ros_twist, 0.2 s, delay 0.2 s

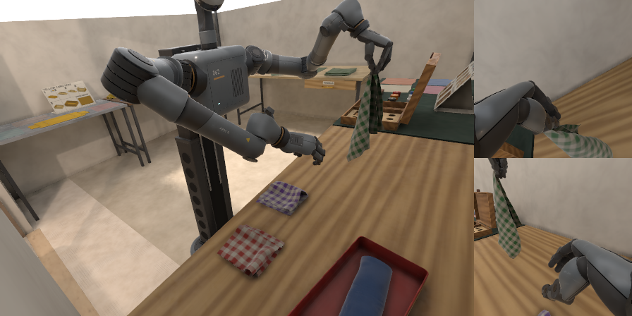R 472 -46 995, -9 58 -81, 96 27 9, 36, tips 17 21 124, 26 73 124, 6 73 125, -15 73 121. L 584 263 1208, 7 0 -100, -99 -15 -7, 0, tips 14 -39 124, 24 -49 124, 6 -49 125, -13 -48 121. Base. Camera 749 -716 1379, -58 66 -47, 78 61 -11

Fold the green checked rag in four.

right_twist: {linear: {x: 0.000, y: 0.000, z: 0.000}, angular: {x: 0.00, y: 0.00, z: 0.00}}
right_gripper: {position: 0.035}
right_thumb: {thumb_x: 0.000, thumb_y: 0.000, thumb_z: 0.000}
right_index: {index_x: 0.000, index_y: 0.000, index_z: 0.000}
right_middle: {middle_x: 0.000, middle_y: 0.000, middle_z: 0.000}
right_ring: {ring_x: 0.000, ring_y: 0.000, ring_z: 0.000}
left_twist: {linear: {x: 0.000, y: 0.000, z: 0.000}, angular: {x: 0.00, y: 0.00, z: 0.00}}
left_gripper: {position: 0.000}
left_thumb: {thumb_x: 0.000, thumb_y: 0.000, thumb_z: 0.000}
left_index: {index_x: 0.000, index_y: 0.000, index_z: 0.000}
left_middle: {middle_x: 0.000, middle_y: 0.000, middle_z: 0.000}
left_ring: {ring_x: 0.000, ring_y: 0.000, ring_z: 0.000}
cmd_vel: {linear: {x: 0.000, y: 0.000}, angular: {z: 0.00}}
